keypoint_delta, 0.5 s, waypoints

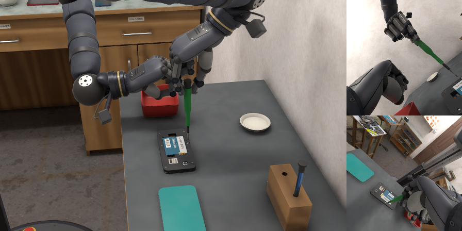R 29 463 790, -4 100 7, -97 -2 -23, 1, tips 15 37 124, 15 62 125, 7 45 63, -10 43 56, -22 42 51. L 27 528 903, 85 49 20, -51 86 5, 0, tips 21 -44 81, 17 -48 124, 6 -44 74, -10 -40 66, -23 -38 60. Base. Camera 1489, 0 56 83, 100 1 0

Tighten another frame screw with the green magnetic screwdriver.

R500503500496499498505499499t502518493i503482494m500500500r500499500l501499501 L500500499500500501500500501t500500500i500500501m500500501r500500500l500500500 B500500500
